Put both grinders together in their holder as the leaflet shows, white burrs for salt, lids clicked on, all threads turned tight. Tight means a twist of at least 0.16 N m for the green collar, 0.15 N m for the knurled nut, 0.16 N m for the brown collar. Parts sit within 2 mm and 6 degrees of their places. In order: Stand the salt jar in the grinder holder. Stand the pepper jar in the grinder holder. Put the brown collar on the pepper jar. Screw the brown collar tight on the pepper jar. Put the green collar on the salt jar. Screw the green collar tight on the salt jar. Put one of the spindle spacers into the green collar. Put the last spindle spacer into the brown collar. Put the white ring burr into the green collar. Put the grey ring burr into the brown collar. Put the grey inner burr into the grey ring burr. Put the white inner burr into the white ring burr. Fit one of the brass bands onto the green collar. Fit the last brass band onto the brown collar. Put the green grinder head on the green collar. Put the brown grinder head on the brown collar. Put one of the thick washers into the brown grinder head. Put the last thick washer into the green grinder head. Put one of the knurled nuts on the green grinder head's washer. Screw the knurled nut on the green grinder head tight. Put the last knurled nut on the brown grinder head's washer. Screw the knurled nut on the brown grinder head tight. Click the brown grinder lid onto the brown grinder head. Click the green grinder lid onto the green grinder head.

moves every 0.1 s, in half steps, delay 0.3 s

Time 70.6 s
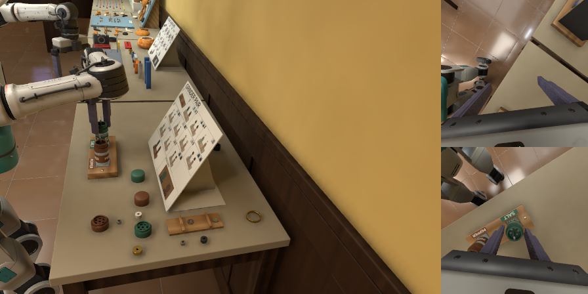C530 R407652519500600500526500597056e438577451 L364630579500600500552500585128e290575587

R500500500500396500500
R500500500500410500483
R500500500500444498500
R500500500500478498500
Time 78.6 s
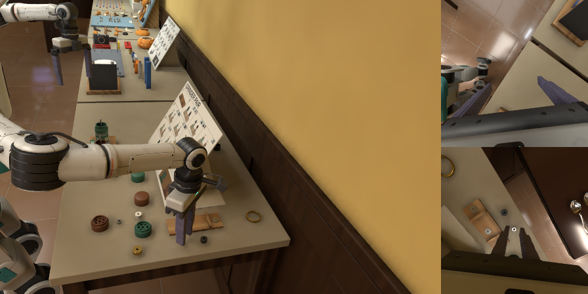C530 R494667409500600500460500408029e433585368 L364630579500600500552500585128e290575587

hold
R500500502
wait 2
R498512500
R496524501
R496528501
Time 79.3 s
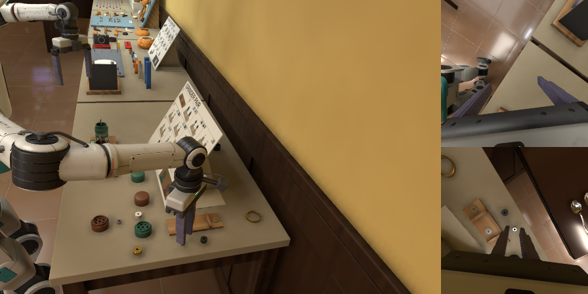C530 R494667409500600500460500408029e433585369 L364630579500600500552500585128e290575587

R498524500500500500480
R500512500
hold
R500500500
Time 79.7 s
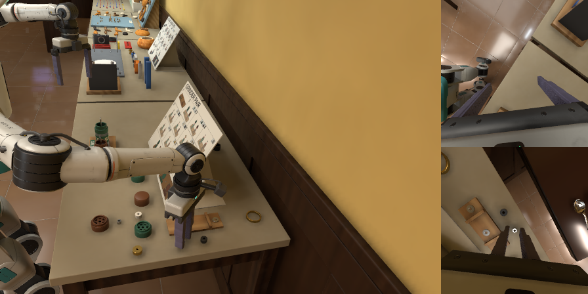C530 R494671409500600500460500408029e433586369 L364630579500600500552500585128e290575587

hold
hold
R498498500
R495490505500498500500
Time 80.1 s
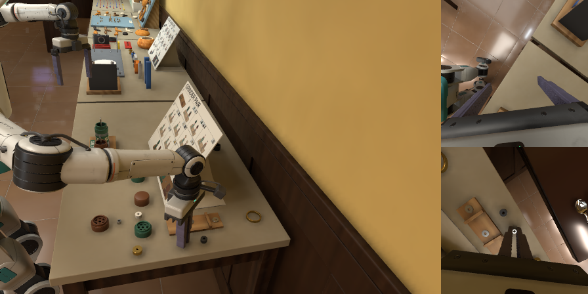C530 R494672409500600500460500408011e433586369 L364630579500600500552500585128e290575587

R489482515500496500500
R470472538500492500500
R451466562500488500500
R436464582500484500500
R425466597500480500500
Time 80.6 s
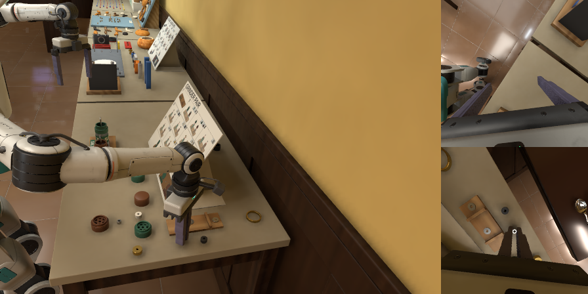C530 R493670411500600500462500408011e433586369 L364630579500600500552500585128e290575587

R420468602500478502500
R420468602500480502500e524478539
R420468602500480502500e526470545
R420468600500480502500e529470557
